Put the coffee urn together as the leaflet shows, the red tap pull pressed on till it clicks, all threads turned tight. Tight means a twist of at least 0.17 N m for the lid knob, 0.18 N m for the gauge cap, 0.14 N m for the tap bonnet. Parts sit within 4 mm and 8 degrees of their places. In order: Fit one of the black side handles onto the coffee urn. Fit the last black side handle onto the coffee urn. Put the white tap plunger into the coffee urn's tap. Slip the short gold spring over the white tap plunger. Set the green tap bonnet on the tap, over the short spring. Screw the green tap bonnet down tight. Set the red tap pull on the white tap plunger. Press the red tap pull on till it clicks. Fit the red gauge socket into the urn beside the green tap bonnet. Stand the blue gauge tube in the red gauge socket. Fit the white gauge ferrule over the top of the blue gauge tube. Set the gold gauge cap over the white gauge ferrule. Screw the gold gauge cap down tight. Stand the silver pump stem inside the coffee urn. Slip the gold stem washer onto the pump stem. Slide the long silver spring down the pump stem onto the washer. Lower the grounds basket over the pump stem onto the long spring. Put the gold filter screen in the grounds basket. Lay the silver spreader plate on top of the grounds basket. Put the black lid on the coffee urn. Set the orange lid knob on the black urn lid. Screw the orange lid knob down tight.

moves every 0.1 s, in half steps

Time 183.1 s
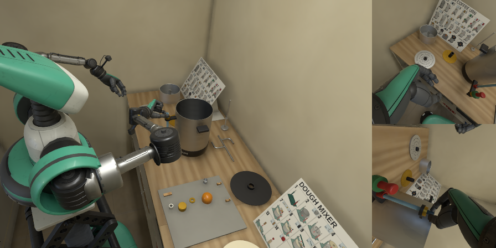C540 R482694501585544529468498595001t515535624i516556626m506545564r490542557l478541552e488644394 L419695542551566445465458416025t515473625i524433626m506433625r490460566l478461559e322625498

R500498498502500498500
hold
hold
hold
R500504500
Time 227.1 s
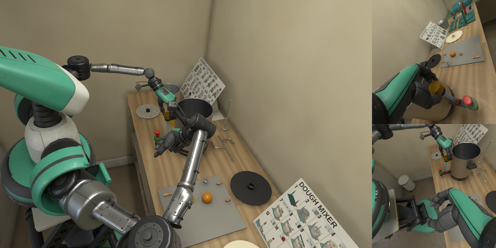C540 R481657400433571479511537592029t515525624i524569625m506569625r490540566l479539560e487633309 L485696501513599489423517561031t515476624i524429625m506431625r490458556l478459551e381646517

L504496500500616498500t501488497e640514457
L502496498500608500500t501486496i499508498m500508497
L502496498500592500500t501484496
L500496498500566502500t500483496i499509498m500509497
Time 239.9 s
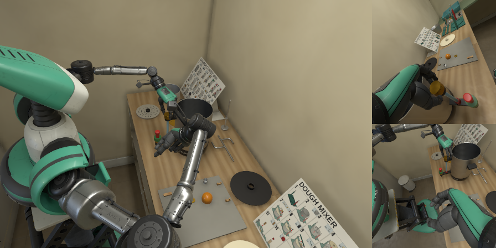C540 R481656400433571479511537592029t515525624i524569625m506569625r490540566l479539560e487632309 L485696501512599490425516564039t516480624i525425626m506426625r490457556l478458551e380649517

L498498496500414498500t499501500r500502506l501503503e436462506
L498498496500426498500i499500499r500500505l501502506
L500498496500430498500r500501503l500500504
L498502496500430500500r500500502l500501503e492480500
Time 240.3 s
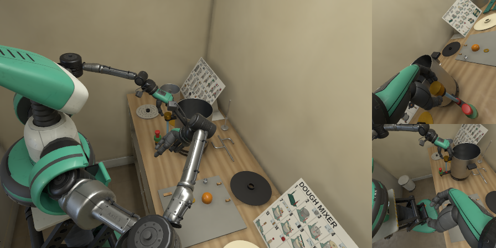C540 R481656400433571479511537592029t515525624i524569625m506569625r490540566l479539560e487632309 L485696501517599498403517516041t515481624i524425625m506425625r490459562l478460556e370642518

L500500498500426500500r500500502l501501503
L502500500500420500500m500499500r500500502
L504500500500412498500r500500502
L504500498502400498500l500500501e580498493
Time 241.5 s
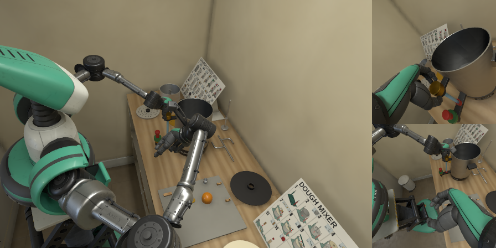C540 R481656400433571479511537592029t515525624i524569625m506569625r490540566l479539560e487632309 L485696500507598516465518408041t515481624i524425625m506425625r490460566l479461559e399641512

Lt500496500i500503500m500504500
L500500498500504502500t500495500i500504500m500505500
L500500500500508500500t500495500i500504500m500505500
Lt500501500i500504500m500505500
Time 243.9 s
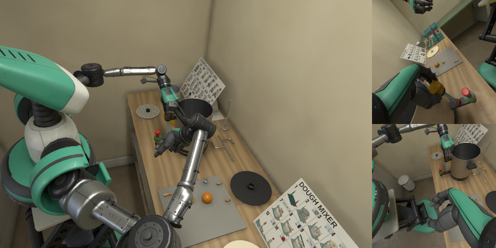C540 R481656400433571479511537592029t515525624i524569625m506569625r490540566l479539560e487632309 L486697501506598483468518593030t516476624i524430625m506431625r490458556l478458551e398651512

L502498500502584500500e633482425
L502496500502552500500
L500496500502522502500
hold
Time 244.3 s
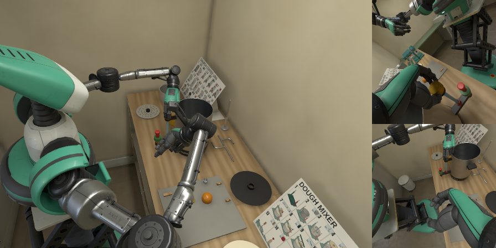C540 R481656400433571479511537592029t515525624i524569625m506569625r490540566l479539560e487632309 L486697501499598481506519598030t515476624i523430625m506432625r490458556l478458551e416649501

hold
L500496502502500500500
hold
hold
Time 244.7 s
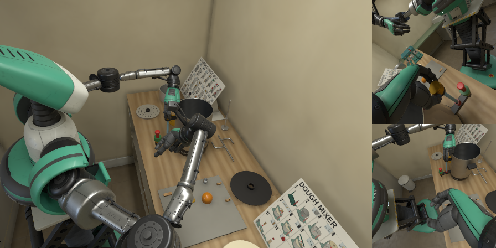C540 R481656400433571479511537592029t515525624i524569625m506569625r490540566l479539560e487632309 L486697501499598482507518598030t515476624i523430625m506432625r490458556l478458551e417649501

L498498500500496500500t500490498i500505499m500505498
L498498500500488500500t500499500i500501500m500501500
L498496502500466500500t500501500i500499500m500499500
L498496500502440500500t500501500i500498500m500499500
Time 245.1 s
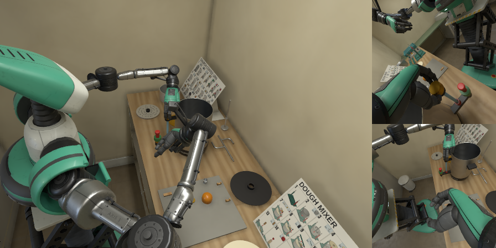C540 R481656400433571479511537592029t515525624i524569625m506569625r490540566l479539560e487632309 L486696501500598483497517598033t514478624i524429625m506431626r490458556l478458551e412650504

L496496500500414500500t500501500i500498500m500498500e370500569
L494496498500396500500t501502500i499498500m500498500
L492498498500390498500t501503500i499497500m500497500
L494496496500390498500t500502500i500498500m500497500r500500501l500500501e374476527
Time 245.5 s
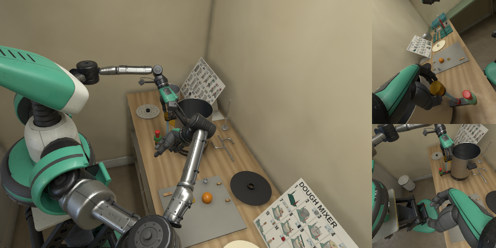C540 R481656400433571479511537592029t515525624i524569625m506569625r490540566l479539560e487632309 L486696501510599488438516577038t515480624i523426625m506428626r490458556l478458551e386649516

L496498496500400498500t500501500m500497500r500500503l500502504
L498498494500414498500r500501503l500501503e436462506
L500500496500426498500r500502507l501502505
L500500496500430498500r500501505l500500503
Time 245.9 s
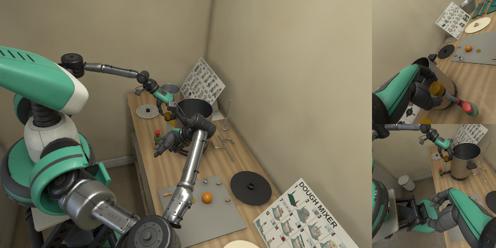C540 R481656400433571479511537592029t515525624i524569625m506569625r490540566l479539560e487632309 L485695501516599496405516527041t515481624i524425625m506425626r490459560l478460555e372642518

L500500496500432498500l500500503
L500500498500430498500r500500502l500500502e502506500
L502500500500422500500r500500502
L502500502500412500500m500498500
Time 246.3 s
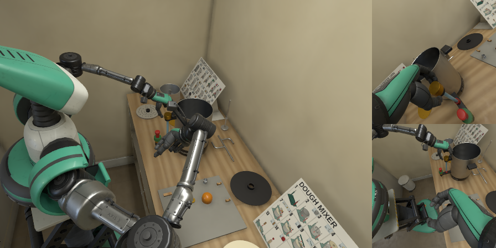C540 R481656400433571479511537592029t515525624i524569625m506569625r490540566l479539560e487632309 L485696500516599503404517480040t515481624i524425625m506426626r490459565l478460558e372642518

L504500500502400500500r500500501l501500501
L504500498502388498500e606502485
L504502496502390500500
L502500498502406500500m500501500l500501501
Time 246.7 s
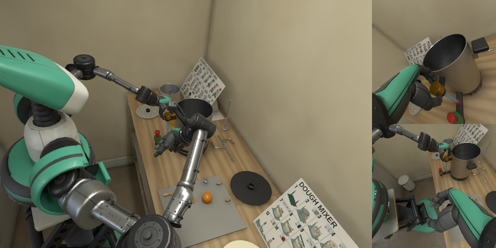C540 R481656400433571479511537592029t515525624i524569625m506569625r490540566l479539560e487632309 L485696500511599513441517421041t515481624i524425625m506424626r490459566l479460559e389643516

L500502498502436502500
L498502498502468502500
hold
hold
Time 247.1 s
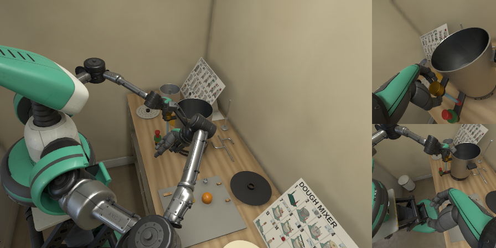C540 R481656400433571479511537592029t515525624i524569625m506569625r490540566l479539560e487632309 L485696500507598516466518408041t515481624i524425625m506425625r490460566l478461560e399644512

hold
L502500500500504500500t500497500i500503500m500504500
L502500502500508500500t500495500i500505500m500505500e492492504
L500500502500508500500i500505500m500505500
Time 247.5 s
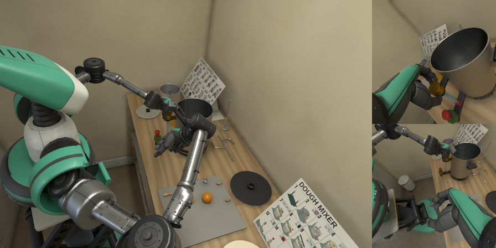C540 R481656400433571479511537592029t515525624i524569625m506569625r490540566l479539560e487632309 L485696500507598516463518409036t515479624i524428625m506428626r490460566l478461560e399644512

Lt500501500i500505500m500505500
L498498502500504500500t500501500i500505500m500501500
L500500500500510500500t500495499i500501500m500502499
L498500500500532502500t501487498i499503499m500504498r500500498l501499498
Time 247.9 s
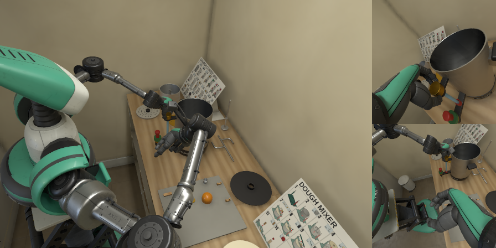C540 R481656400433571479511537592029t515525624i524569625m506569625r490540566l479539560e487632309 L485696500508598516459518410033t515480624i524432626m506431626r490460566l478461560e397643513

L498500500500560502500t501481496i499506498m500508497r500500497
L496500504498590500500i499507498r500500497l501500497e400496525
L496500504498608500500t500482496i499508498m499509497r500500497l501500497
L496500504498606500500r500500497
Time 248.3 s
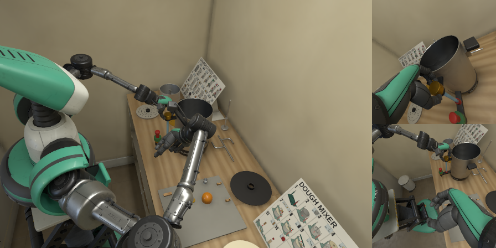C540 R481656400433571480511537592029t515525624i524569625m506569625r490540566l479539560e487632309 L485696500513599510418516444030t516477624i524431625m506431625r490460562l479461556e381643517

L498502504498596500500r500500497l500500498e430490506
L500502504498586498500r500500497l500500498
L500500504498576498500
L500500504498570498500t499483496r500499497l500499498
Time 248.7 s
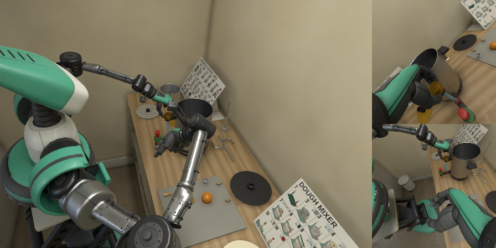C540 R481656400433571479511537592029t515525624i524569625m506569625r490540566l479539560e487632309 L485696500516599500401516501030t516476624i524431625m506431625r490460559l479460554e371641518

L500500506498568500500
L502500504498570498500e522532500
L502500504500574498500r499499499l500499499e538544498
L504500504498590500500e566556490
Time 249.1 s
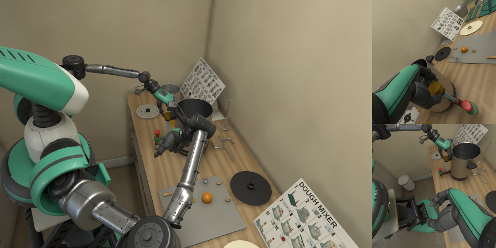C540 R481656400433571479511537592029t515525624i524569625m506569625r490540566l479539560e487633309 L485696501515599493413517546030t516476624i524431625m506431625r490459557l479459552e375646518

L504500506498606500500
L506500504496614498500t498483496r500498499l500499499
L506498504498614498500
L506498502498602500500e650484437
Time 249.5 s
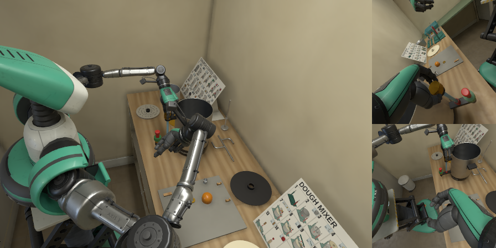C540 R481656400433571479511537592029t515525624i524569625m506569625r490540566l479539560e487632309 L485697501506599484466517592030t516476624i524431625m506431625r490457556l478458551e397653512

L506498502498588502500
L504496500500556500500
L502496500500526500500t497485496i499510498
hold
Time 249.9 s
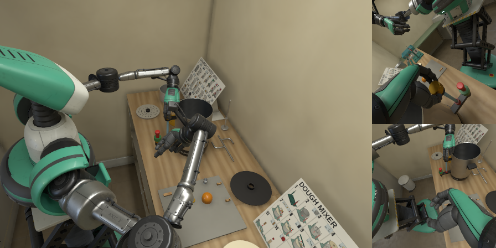C540 R481656400433571479511537592029t515525624i524569625m506569625r490540566l479539560e487632309 L486697501499599483506517598030t516476624i524430626m506430625r490457556l478458551e416650502

hold
hold
L504496500500496500500t498491498i499506499m500506498
L502496500500488500500t500498500i500501500m500501500
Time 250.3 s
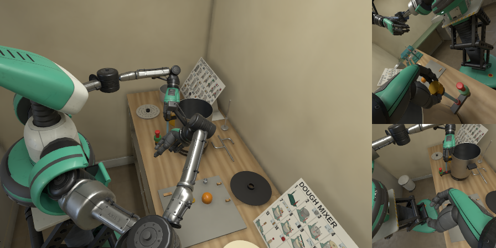C540 R481656400433571479511537592029t515525624i524569625m506569625r490540566l479539560e487632309 L486697501499599483506517598030t515476624i524430626m506430626r490457556l478458551e416650501

L502498500500464500500t500501500i500499500m500499500
L500498500500438500500t500501500i500498500m500499500
L496496500500414500500t500502500i500498500m500498500e370504567
L494494498500398498500t500502500i499498500m500497500
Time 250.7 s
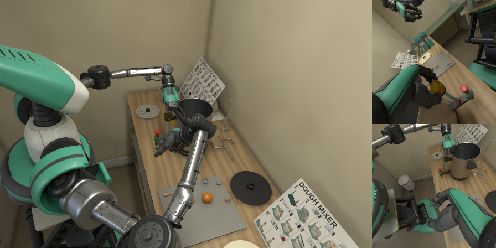C540 R481656400433571479511537592029t515525624i524569625m506569625r490540566l479539560e487632309 L486697501505599485470516594035t515478625i525427626m506428626r490457556l478458551e400651511

L494496496498390498500t500504500i499496500m500496500r500502502l500501502
L494496494498390498500i499498500r500501503l500501503e376478527
L496496494498400498500r500502507l501502505
L498496494500414498500r500500505l501501503e432460508
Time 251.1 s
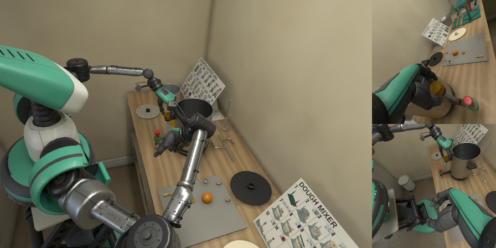C540 R481656400433571479511537592029t515525624i524569625m506569625r490540566l479539560e487632309 L485696501514599492415516550042t515481625i524425626m506424626r490458560l478459554e376647518

L500500496500424498500r500500502l501502503
L500500498500430498500r500500502l501502503
L500498496498430498500m500501500e494478498
L500500498500426500500m500499500r500500502l500500502
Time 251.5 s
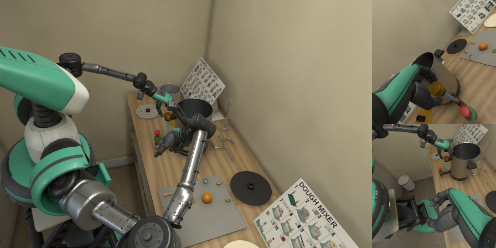C540 R481656400433571479511537592029t515525624i524569625m506569625r490540566l479539560e487632309 L485696500517599499402517504041t515481625i524425626m506426625r490459563l479462558e370642518

L502500500500418500500r500500502
L504504500502410500500
L506500500502400498500r500501501e582500493
L504500498502388500500r500501501
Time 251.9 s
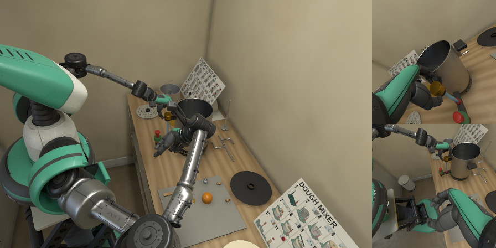C540 R481656400433571479511537592029t515525624i524569625m506569625r490540566l479539560e487632309 L485696500515599507412517456042t515481625i524425626m506425626r490459565l479461559e379642518

L502500498502392500500
L502498496502406500500e606500469
L500500498502438502500
hold
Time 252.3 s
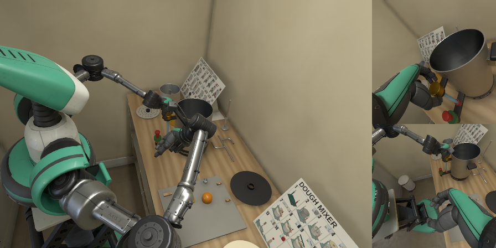C540 R481656400433571479511537592029t515525624i524569625m506569625r490540566l479539560e487632309 L486696500508598516463518409042t515481625i524425626m506425626r490460566l479461559e398642512

hold
hold
L498500500500500500500
hold
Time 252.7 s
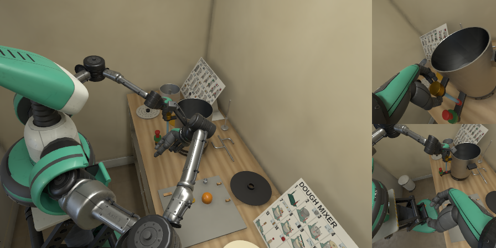C540 R481656400433571479511537592029t515525624i524569625m506569625r490540566l479539560e487632309 L485696500506598516465518408042t515481625i524425626m506425626r490460566l479461559e399642512

hold
L500500498500504500500t500496500i500506500m500504500
L500500500500506500500t500495500i500507499m500505500
L500500500500506500500t500495500i500508499m500506500
